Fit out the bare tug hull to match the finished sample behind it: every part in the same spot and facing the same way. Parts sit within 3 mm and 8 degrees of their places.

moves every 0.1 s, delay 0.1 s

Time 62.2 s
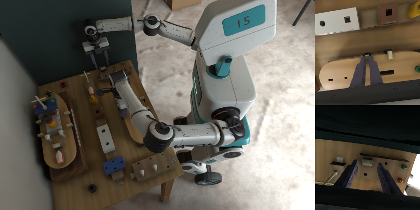C557 R420740470500600500593500538058e494678480 L458738385495600498462500592011e501667322

L500505500
L500507500
hold
hold
L499504499
L498502498
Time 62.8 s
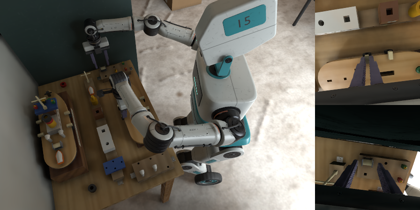C557 R420740470500600500593500538058e494678480 L459739385494600498462499592011e501667322

L499501498
L500501498
L501501499
L501501500
L500501502
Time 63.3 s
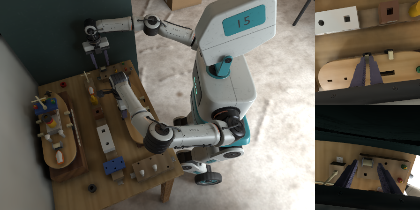C557 R420740470500600500593500538058e494678480 L459739385495600498462499592011e501667322

hold
L498500502
L497500501
L497500500
L497500499
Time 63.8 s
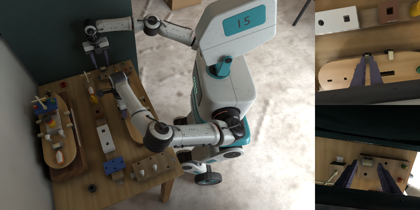C557 R420740470500600500593500538058e494678480 L459739385495600497462501592011e500668323

L498503499
L499505500
hold
L499502500
hold
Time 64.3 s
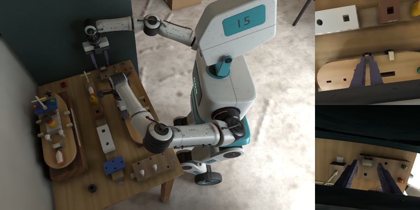C557 R420740470500600500593500538058e494678480 L459741385495600498462500592011e500668322

hold
L500503500
L500505500500500500510
L500504500
hold
hold
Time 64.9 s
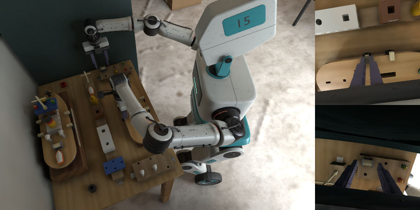C557 R420740470500600500593500538058e494678480 L459742385495600498462500592012e500669322

L500499501
L500493500
L501486498
L505485491
L511488481500500499519
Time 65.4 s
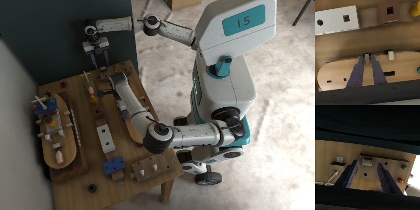C557 R420740470500600500593500538058e494678480 L459739385495600498462500592021e501668322

L517492470e514492469
L522495462e519494460
L526497457500500499500e523498456
L527499454500500498500e526502456
L527499453500500498500e529504457
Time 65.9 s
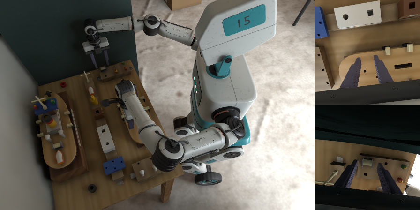C557 R420740470500600500593500538058e494678480 L469735368495600499462500592040e509665304

L527499453500500498500
L527499453500500498500
L527499454500500498500
L526499453500500498500
L526499453
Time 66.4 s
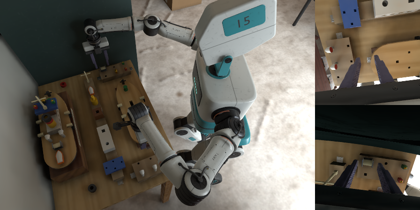C557 R420740470500600500593500538058e494678480 L483734343497600500462499592040e528670281

L525500456500500498500e540517474
L523501460e537516480
L517505470499500498500
L511507481
L505505491
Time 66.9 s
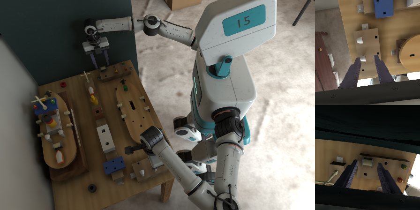C557 R420740470500600500593500538058e494678480 L496735321499600501462499593040e548679268

hold
hold
hold
hold
hold
hold
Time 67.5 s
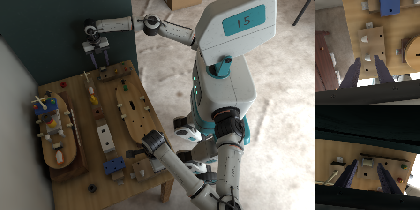C557 R420740470500600500593500538058e494678480 L497736319500600500462500592040e550681267

L500508499500500500488
L500517499
L500520500
L500518500
L500513500
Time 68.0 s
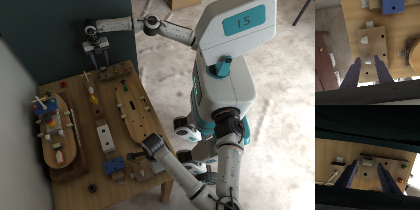C557 R420740470500600500593500538058e494678480 L497743319500600500462500593029e550682267

L500507500
hold
hold
L500500500500500500472
hold
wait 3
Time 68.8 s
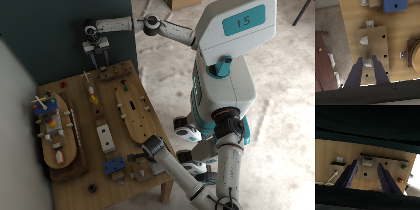C557 R420740470500600500593500538058e494678480 L497746319500600500462500593028e550684266

hold
hold
hold
L500492500
L500483501
L498478508
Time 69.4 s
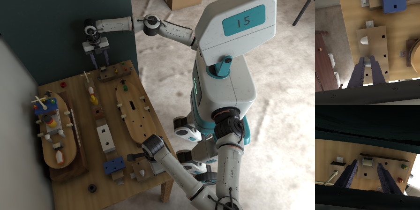C557 R420740470500600500593500538058e494678480 L497744319500600500462500592017e550683266

L495478517e485482508
L492481531
L489485543
L488490550
L487493553e461476532
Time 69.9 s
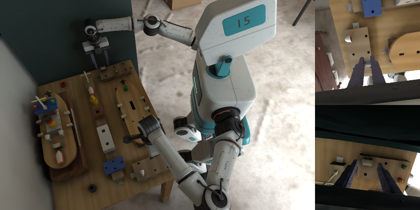C557 R420740470500600500593500538058e494678480 L493733334500600499462501593017e539674273

L487494554e463478536
L486494554e465482538
L486495554e467485541
L486495553e470487543
L487496551e475490542
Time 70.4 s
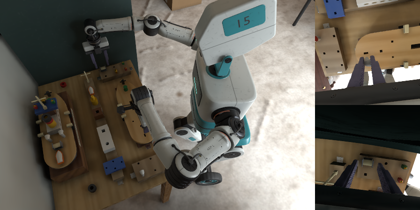C557 R420740470500600500593500538058e494678480 L486730363501600499462501593017e518662293

L488497547
L491501535
L494505522
L497504510
hold
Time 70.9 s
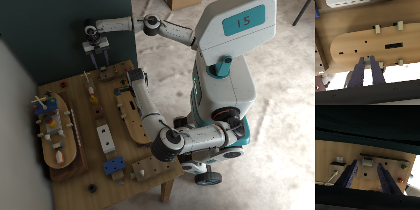C557 R420740470500600500593500538058e494678480 L481731383500600500462501593017e508660312

L500500500
hold
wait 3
L502502501
L503505502
L503507501
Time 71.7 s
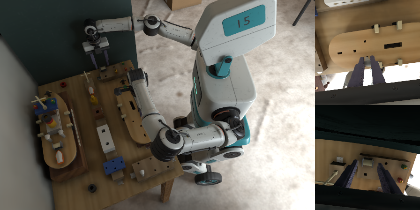C557 R420740470500600500593500538058e494678480 L481731383500600500462500593017e507660313

L502509501
L501509500
L501508500
L500506500
L500505500
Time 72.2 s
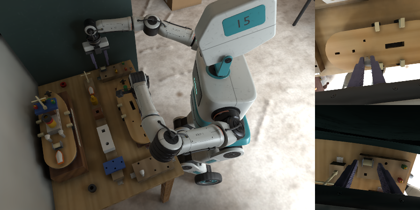C557 R420740470500600500593500538058e494678480 L482735383500600500462500593017e507662313

L500505500
L500505500
L500504499
hold
hold
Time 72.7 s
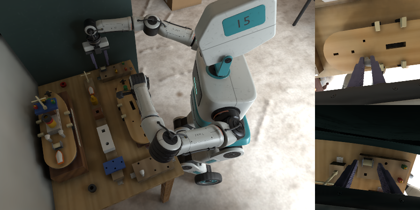C557 R420740470500600500593500538058e494678480 L482738384500600500462500593017e506663313

L500503500
L500505500500500500510
hold
hold
hold
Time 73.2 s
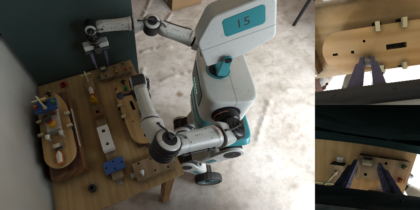C557 R420740470500600500593500538058e494678480 L482739383500600501462499593017e506663312

L500501500
hold
R500501500500500500488 L500499500
R500507500 L500492500
R499514501 L499483500e504490501
R499518501 L499477498e507487499
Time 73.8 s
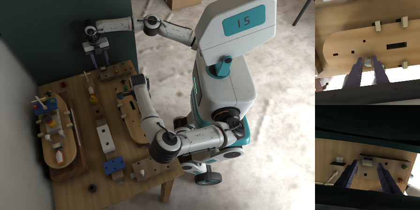C557 R420742470500600500593500538058e494679481 L482738383500600501462500593027e506663312

R500517500 L500476494499500500512
R500512500 L501480482
R500505500500500500460 L501487469
R500502500500500500460 L500496457
R500501500500500500490 L500502450
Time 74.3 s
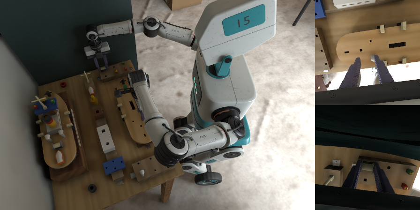C557 R419749471500600500593500538035e494682482 L482727376500600500462500593039e511659306

R500501500500500500490 L501506446e525512459
R500501500500500500490 L500507445e527513462
L500507446e528515465
L501507446e529517467
L501507446e529517471
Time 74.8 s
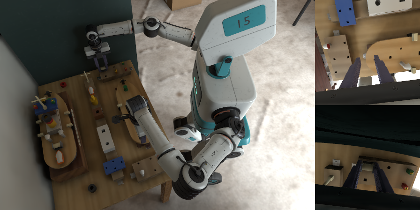C557 R419749471500600500593500538035e494682482 L482730347500600500462499593039e525666285

L500507446e529517475
L500508449e528518478
L500508454e524516483
L500509465e517512489
L500510478e511508493
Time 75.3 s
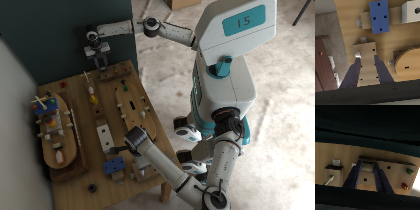C557 R419749471500600500593500538035e494682482 L483734319500600500462500593039e541676271

L500507491
L500502498
L500500500500500500500
hold
hold
